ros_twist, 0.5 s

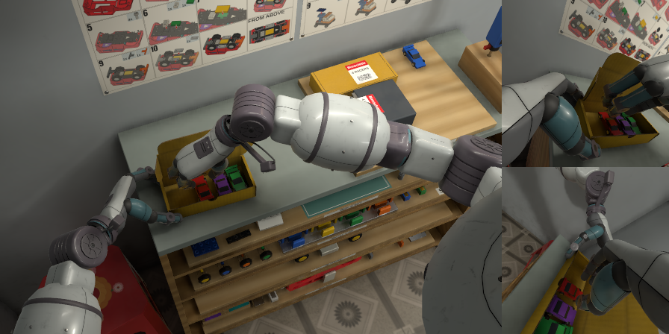R 708 190 870, 27 -3 -96, -4 100 -4, 32, tips 21 32 153, 30 84 154, 6 85 155. L 703 273 828, 8 -82 -57, -100 -7 -4, 88, tips 22 -4 154, 30 -112 155, 6 -112 154. Base. Camera 62 267 1863, 53 -16 -83, -28 -96 0

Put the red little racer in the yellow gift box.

right_twist: {linear: {x: -0.001, y: 0.000, z: 0.005}, angular: {x: 0.03, y: 0.00, z: 0.00}}
right_gripper: {position: 0.032}
right_thumb: {thumb_x: 0.000, thumb_y: 0.000, thumb_z: 0.000}
right_index: {index_x: 0.000, index_y: 0.000, index_z: 0.000}
right_middle: {middle_x: 0.000, middle_y: 0.000, middle_z: 0.000}
left_twist: {linear: {x: 0.000, y: 0.000, z: 0.000}, angular: {x: 0.00, y: 0.00, z: 0.00}}
left_gripper: {position: 0.073}
left_thumb: {thumb_x: 0.000, thumb_y: -0.010, thumb_z: -0.001}
left_index: {index_x: 0.000, index_y: 0.004, index_z: 0.000}
left_middle: {middle_x: 0.000, middle_y: 0.000, middle_z: -0.002}
cmd_vel: {linear: {x: 0.000, y: 0.000}, angular: {z: 0.000}}
